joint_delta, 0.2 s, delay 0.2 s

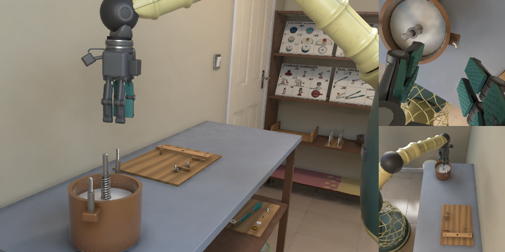R joints 135 -9 42 73 -25 -68 37, 773 212 291, 1 1 -100, 18 -98 -1, 56. Torso joints 642. Base. Camera 338 980 484, 31 -92 -24, -94 -33 4

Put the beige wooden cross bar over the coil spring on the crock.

R523577461588484535488500 B500500500
